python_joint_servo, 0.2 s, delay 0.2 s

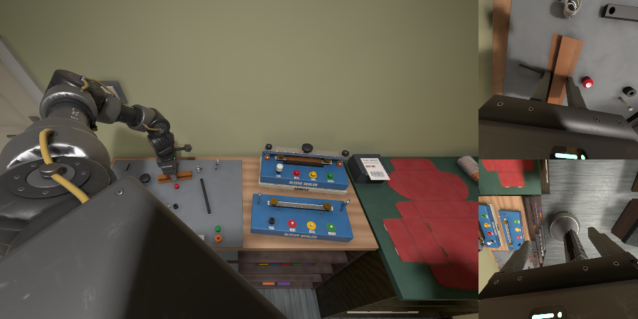R joints 152 42 -119 130 -74 44 -150, 370 -290 1365, 0 0 -100, -61 -79 0, 110. L joints 69 73 -117 81 -42 1 -121, 357 617 875, 1 0 -100, -65 -76 0, 31. Torso joints 911. Head 40 49. Camera 110 50 1604, 51 42 -75, 64 -77 0
right.servo_j([2.660, 0.739, -2.076, 2.272, -1.299, 0.765, -2.625])
right.gripper.move(0.110)
left.servo_j([1.200, 1.268, -2.041, 1.414, -0.733, 0.009, -2.104])
left.gripper.move(0.031)
torso.move(0.911)
head.move(0.691, 0.851)

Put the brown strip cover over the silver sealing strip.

left.servo_j([1.203, 1.265, -2.040, 1.415, -0.743, 0.003, -2.100])
left.gripper.move(0.016)
